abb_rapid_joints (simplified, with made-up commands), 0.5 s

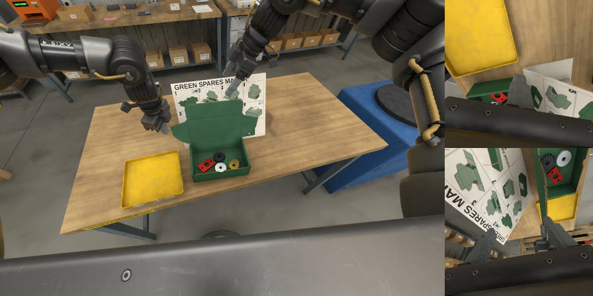R joints 107 22 -93 82 -66 23 67, 612 -67 332, 10 47 -88, -99 0 -12, 85. L joints 107 23 -114 102 -69 6 62, 547 183 178, 10 1 -99, 96 -28 10, 0. Torso joints 797. Base. Head -5 55. Camera 122 -6 642, 57 -5 -82, -9 -100 0
T_ROB_R: MoveAbsJ [107.3,22.2,-93.2,82.3,-66.1,22.5,66.7], v10, fine, tool0;
T_ROB_R: g_MoveTo 84.6;
T_ROB_L: MoveAbsJ [106.6,23.0,-114.0,101.7,-69.1,5.6,61.6], v10, fine, tool0;
T_ROB_L: g_MoveTo 0.0;
Set_torso [796.9];
Set_base [0.0,0.0,0.0];
Set_head [-5.1,55.0];

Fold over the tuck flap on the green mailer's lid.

T_ROB_R: MoveAbsJ [107.3,22.3,-93.3,82.0,-66.1,22.6,66.4], v10, fine, tool0;
T_ROB_L: MoveAbsJ [106.5,22.9,-114.0,101.5,-69.1,5.6,61.5], v10, fine, tool0;
Set_head [-5.0,55.0];
